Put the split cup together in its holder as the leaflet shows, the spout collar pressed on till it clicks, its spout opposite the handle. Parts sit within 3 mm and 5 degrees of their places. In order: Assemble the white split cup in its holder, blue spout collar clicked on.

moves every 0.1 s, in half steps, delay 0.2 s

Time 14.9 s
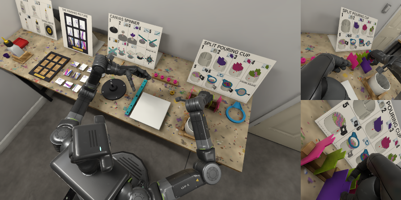C562 R578701351538592498543484589012t515527625i515564626m506544574r491540565l479539559e559686255 L487659361561546436433487427096t515512623i521394624m504394625r487393622l472396602e395699369

Rm500500497r500500497
Ri502487496m500500497l500500498
Rm500500497r499500497l500500498
R497496497
R496476499m500500497r500501497l500501498
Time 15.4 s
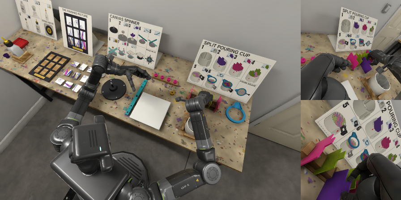C562 R578701351538592498543484589011t515528625i515563626m507544568r491540560l479540554e559686255 L487659361561546436433487427096t515512623i521394624m504394625r487393622l472396602e395699369

R498450499
R498426499i501488497m500500497l500501498
R497416497r499501499
R496400494500496500500
R495396490498490499500i502488496m500501499r499502499l500501500
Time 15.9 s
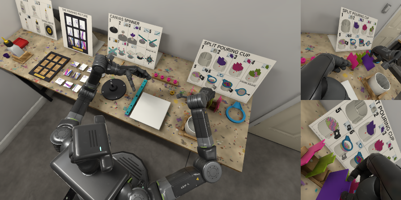C562 R578690352538592498543484589011t515527625i515563626m507544564r491541557l479541552e559682257 L487659361561546436433487427096t515512623i521394624m504394625r487393622l472396602e395699369

R492418480498480499500e496458507
R486450472498468499500
R486478466498462499500
R486492466498458499500
R486500466498458499500
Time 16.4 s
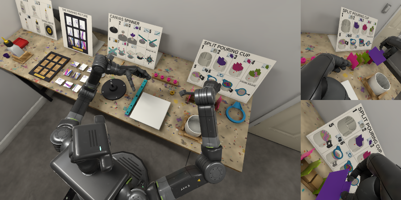C562 R576670348539592503527485595012t515527625i515563626m507545563r490543556l478542551e558671257 L487659361561546436433487427096t515512623i521394624m504394625r487393622l472396602e395699369

R485500468497458501500
R485500468497460501500
R484500467497460501500
R484500467498460499500
R485500468498460499500
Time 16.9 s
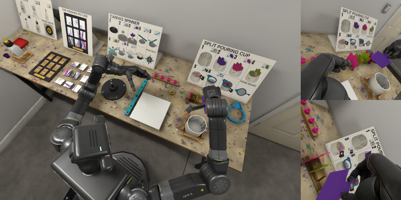C562 R573670340536592515492487599012t515527625i515563625m507545563r490543556l478542551e562674248 L487659361561546436433487427096t515512623i521394624m504394625r487393622l472396602e395699369

R487500468498460499500
R487500468497460501500
R485500468496460501500
R485500468496460499500
R485498468498460499500
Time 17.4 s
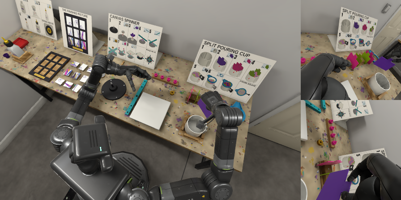C562 R570670333529592525458489590012t515527625i515563625m507545563r490543556l478542551e563677241 L487659361561546436433487427096t515512623i521394624m504394625r487393622l472396602e396699369

R485500468497458501500
R485500470497460501500
R485500470496460499500
R485500470496460499500
R485502470498460499500e497494520
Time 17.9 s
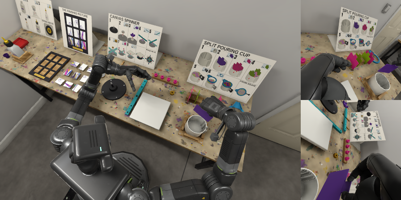C562 R567669325519593532429491570012t515527625i515563625m507545563r490543556l478542551e563678240 L487659361561546436433487427096t515512623i521394624m504394625r487393622l472396602e396699369

R487512470497462501500e497500516
R488524473498466499500
R491540482498478499500
R494546492498490499500
R497532497
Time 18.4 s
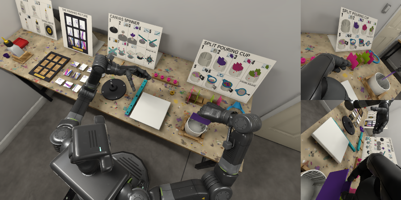C562 R564673319509593535410493543012t515527625i515563625m507545563r490543556l478542551e563679240 L487659361561546436433487427096t515512623i521394624m504394625r487393622l472396602e395699369

hold
R496500499
hold
hold
hold
hold
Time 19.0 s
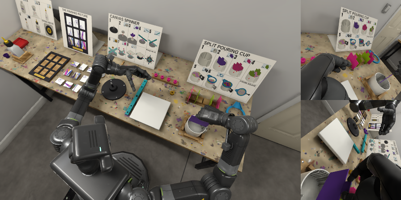C562 R564678318509593534409493541012t515527625i515563625m507545563r490543556l478542551e564682238 L487659361561546436433487427096t515512623i521394624m504394625r487393622l472396602e395699369

R496500499
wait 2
R496502499
R496506499
R496510499
R497512497
R497512497
R496512499
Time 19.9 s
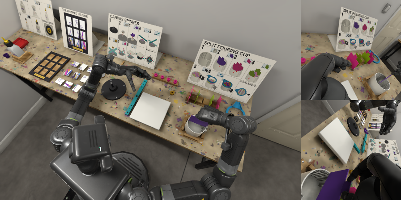C562 R563679319509593534409493541012t515527625i515563625m507545563r490543556l478542551e564683238 L487659361561546436433487427096t515512623i521394624m504394625r487393622l472396602e395699369

R496512499
R496512499
R496512499
hold
hold
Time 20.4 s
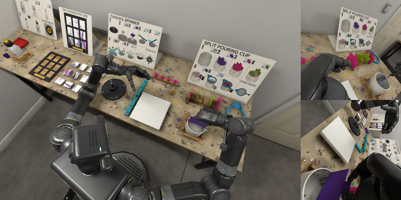C562 R563682319509593534409493541012t515527625i515563625m507545563r490543556l478542551e564685237 L487659361561546436433487427096t515512623i521394624m504394625r487393622l472396602e395699369

hold
R497522497
R497544497
R497562497501502498500
R497562497
R495556496
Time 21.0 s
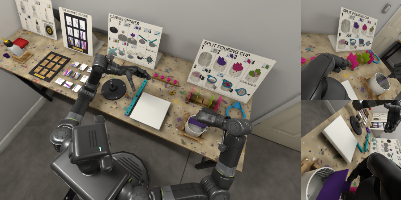C562 R563687319509594534409493542012t515527625i515563625m507545563r490543556l478542551e564688235 L487659361561546436433487427096t515512623i521394624m504394625r487393622l472396602e395699369

R497542497e499516497
R496522499503500499500
hold
hold
R497500497
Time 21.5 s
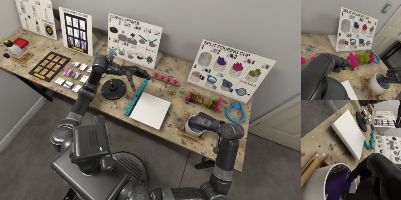C562 R563699318510593535410494542012t515527625i515563625m507545563r490543556l478542551e563693229 L487659361561546436433487427096t515512623i521394624m504394625r487393622l472396602e396700369

hold
Rt502513496
Rt502510498i501492498
Rt500503499i500497499
R496498499t500499500i500501500
R496496499t500499500i500501500
R496492499t500498500i500502500
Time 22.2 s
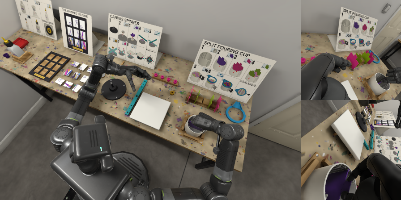C562 R563699318510593535410494542012t515527625i515564626m507545563r490543556l478542551e563693229 L487659361561546436433487427096t515512623i521394624m504394625r487393622l472396602e396699369

R498474499500502500500t500498500i500502500
R497456503500504500500t500495500i500506500m500500502r500499501l500499501
R496452520500516500500t500492500i500509500m500499505r501497503l500500503
R495462534500528500500t500494500m500500506r500498506l501498505
R496480545501536498500t500497500m500500506l500499503
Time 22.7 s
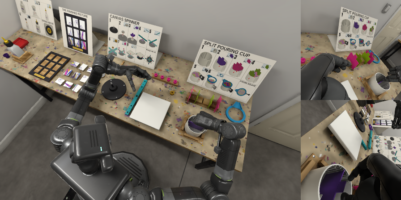C562 R563694319511593535410494543018t515524625i515568626m507545563r490542556l478542551e564691231 L487659361561546436433487427096t515512623i521394624m504394625r487393622l472396602e396699369

R497492547501540498500m499500506r500500503l501498504
R497500547501540498500r500500502
R497500547503540499500m500499503r500500502l501499503
R494500549503540499500r500500502
R496500549503540499500r500500502l500500502
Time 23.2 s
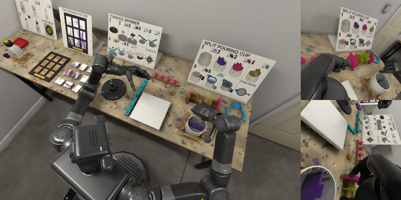C562 R563689329521593530427495568027t515518625i515575626m506544573r490540563l479539557e563688237 L487659361561546436433487427096t515512623i521394624m504394625r487393622l472396602e396699369

R496500549503538499500r500500502l500500501
R497500547503540499500
R497500547500540500500
R497500547500540500500
R496500549501540498500
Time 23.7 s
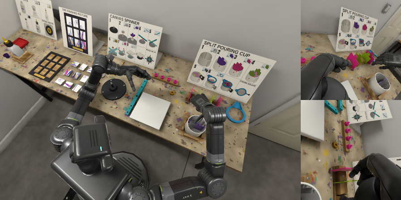C562 R563689342530593522454494589026t515518625i515576626m507543574r490540566l478539560e562686245 L487659361561546436433487427096t515512623i521394624m504394625r487393622l472396602e396699369

R497500547501538498500e482484561
R497500547503538499500
R497500547503540499500
R497500547501540498500
R499500548501540498500
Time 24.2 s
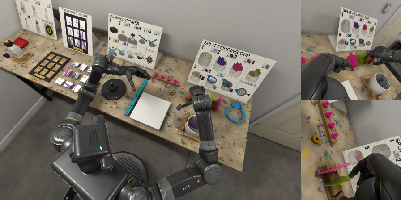C562 R563689354536593510487494599026t515518625i515576626m507543574r490540566l479539560e559682257 L487659361561546436433487427096t515512623i521394624m504394625r487393622l472396602e396699369

R498500550501538498500
R499502548501538498500
R497504546501538498500
R499508542501536498500
R498522531501526498500
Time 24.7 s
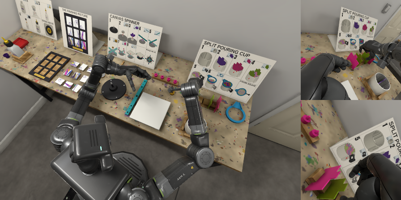C562 R563689367538593497522494597026t515518625i515576626m507543574r490540566l479539560e551678273 L487659361561546436433487427096t515512623i521394624m504394625r487393622l472396602e396699369

R499534516502516501500
R499528504
hold
R497502495501500498500
hold
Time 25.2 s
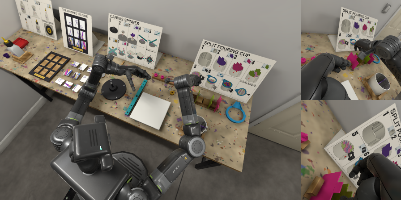C562 R563694374536593490541494591026t515518625i515576626m507543574r490540566l479539560e544677281 L487659361561546436433487427096t515512623i521394624m504394625r487393622l472396602e396699369

hold
R499512496
R499524496
R499532496
R499528496
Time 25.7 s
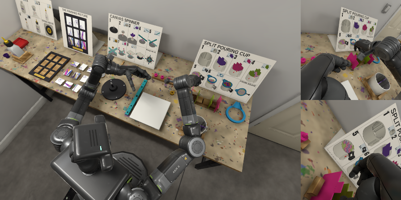C562 R563695374537592490541493591026t515518625i515576626m507543574r490540566l479539560e544678281 L487659361561546436433487427096t515512623i521394624m504394625r487393622l472396602e396699369

R497516495
hold
hold
hold
R499502497
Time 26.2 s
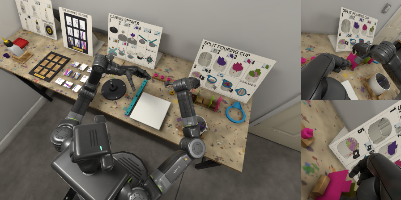C562 R563700374537592490541493591026t515518625i515576626m507543574r490540566l479539560e545681280 L487659361561546436433487427096t515512623i521394624m504394625r487393622l472396602e396699369

Rt500503500i500496500
Rt500506500i500494500
Ri500494500
Rt500505500i500494500
Rt500505500i500494500
Rt500505500i500494500
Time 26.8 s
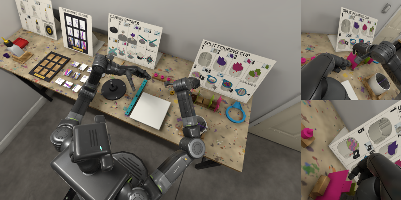C562 R563700374537592490541493591018t515523625i515570626m507543574r490540566l479539560e545681280 L487659361561546436433487427096t515512623i521394624m504394625r487393622l472396602e396699369

Rt500505500i500493500
Rt500502499i500497499
Rt500506498i501493498m500500499r500500499l500500499
Rt501510497i502490496m500500497r500500497l501500497
Rt501513497i502488497
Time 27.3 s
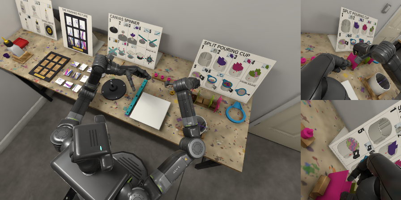C562 R563700374537592490541493591012t515526625i515564626m507543574r490540566l479539560e545681280 L487659361561546436433487427096t515512623i521394624m504394625r487393622l472396602e396699369

Rm500500497r500500497l501501497
R497500495m500500497r500500497l501501497
Rm500500497
Rm500500497r500500497l500500498
hold
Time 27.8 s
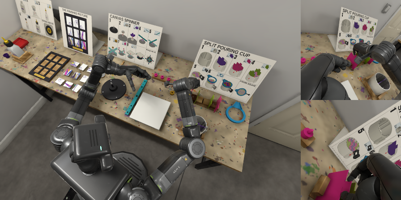C562 R563700374537592490541493591011t515528624i515564626m507544569r490540561l479540555e545681280 L487659361561546436433487427096t515512623i521394624m504394625r487393622l472396602e396699369

Rm500500497r500501497l500500498
hold
R499500496m500500497l500501498
hold
Rm500501498r500501499
hold
Rl500501499
Rr499501499
R499488496
R499466496
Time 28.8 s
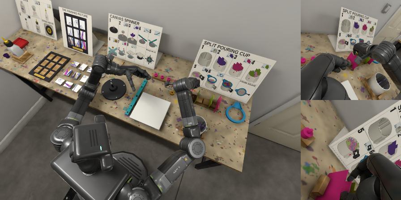C562 R564700374537592490541493591012t515528624i515564626m507545563r490541557l478541551e545681280 L487659361561546436433487427096t515512623i521394624m504394625r487393622l472396602e396699369

R497440495e482458521
R497422495
R498408493501498503500
R497398489501494503500
R497406478500484500500
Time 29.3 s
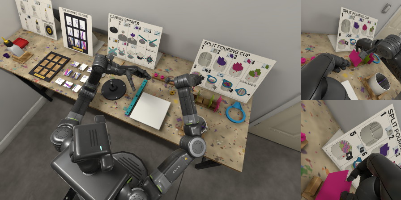C562 R564690374537592490541493591012t515528624i515564626m507545563r490542556l478542551e544674281 L487659361561546436433487427096t515512623i521394624m504394625r487393622l472396602e396699369

R498432463500472500500
R501462452500464500500
R503486448500462500500
R501498448500460500500
R498502449500460500500
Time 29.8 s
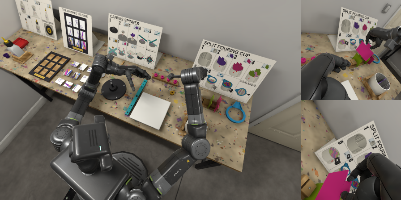C562 R564670368538592497525493597012t515528624i515564626m507545563r490542556l478542551e546666277 L487659361561546436433487427096t515512623i521394624m504394625r487393622l472396602e395699369

R498500449500460500500
R498500449499460502500
R500500449499460502500e518518464
R500502449499460502500
R500502449499460502500 L499500497
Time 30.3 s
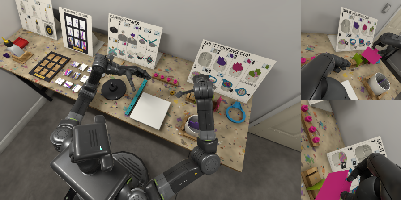C562 R564670356537592510490493599012t515528624i515564626m507545563r490542556l478542551e555672265 L487659361561546436433487427096t515512623i521394624m504394625r487393622l472396602e396699369

R499502451499460502500
R499500451500460500500
R499500451500462500500
R500500449500460500500
R500500449499460502500
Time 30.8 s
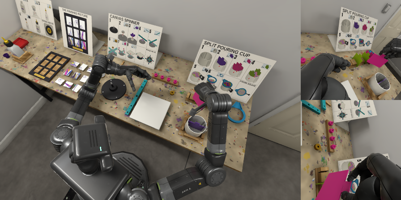C562 R565670345531592522456493590012t515528624i515564626m507545563r490542556l478542551e560676254 L487659361561546436433487427096t515512623i521394624m504394625r487393622l472396602e396699369

R499502451499460502500
R499500453499460502500
R499502451500460500500
R499500451500462500500
R499508453500462500500
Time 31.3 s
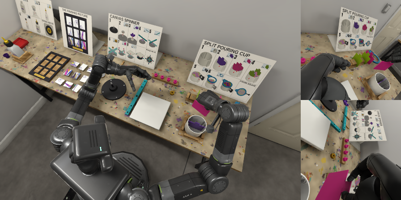C562 R565670334523592531431493572012t515528624i515564626m507545563r490542556l478542551e562679248 L487659361561546436433487427096t515512623i521394624m504394625r487393622l472396602e396699369

R499518458499464502500
R499534466497472501500
R497544482498486499500
R496540492
R496522499
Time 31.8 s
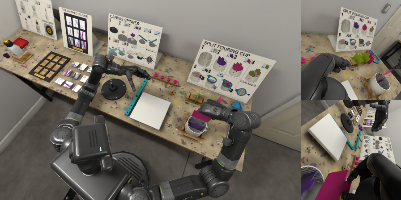C562 R566673323510592537410492544012t515528624i515564626m507545563r490542556l478542551e563681244 L487659361561546436433487427096t515512623i521394624m504394625r487393622l472396602e396699369

Rt502512497r500501500
hold
hold
hold
hold
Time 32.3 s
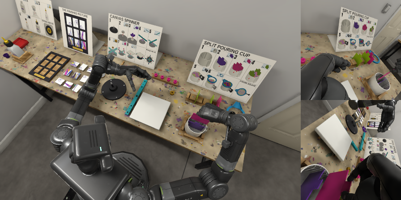C562 R566678322510592537409493542012t515528624i515564626m507545563r490542556l478542551e563685243 L487659361561546436433487427096t515512623i521394624m504394625r487393622l472396602e396699369

hold
R496500499
hold
hold
R496502501500498500500
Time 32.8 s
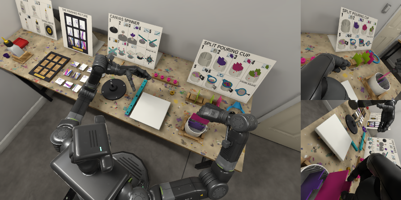C562 R565678322510592537410493542012t516528624i515564626m507545563r490543556l478542551e563685243 L487659361561546436433487427096t515512623i521394624m504394625r487393622l472396602e396699369

R495504503500496500500
R495506503499494497500
R496510501e497496514
R496512499
R497512497
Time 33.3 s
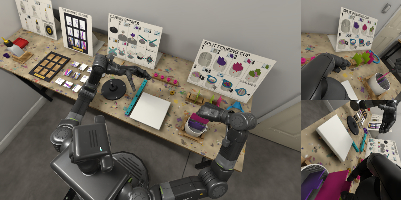C562 R565679323510593536408494539012t516528624i515564626m507545563r490543556l478542551e563685244 L487659361561546436433487427096t515512623i521394624m504394625r487393622l472396602e396699369

R497512497
R496512499
R496512499
hold
hold
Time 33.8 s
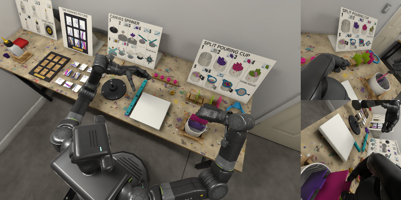C562 R565682323510593536408494539012t516528624i515564626m507545563r490543556l478542551e563686242 L487659361561546436433487427096t515512623i521394624m504394625r487393622l472396602e396699369

hold
R497522497502500501500
R497546497
R497564497503502499500
R497564495
R496554494503500499500
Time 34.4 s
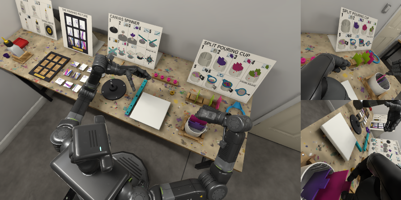C562 R565687323510592537408494539012t516528624i515564626m507545563r490543556l478542551e563689240 L487659361561546436433487427096t515512623i521394624m504394625r487393622l472396602e396699369

R497542497
R496522499502500501500
R496510499
Rt500511497i502488496
hold
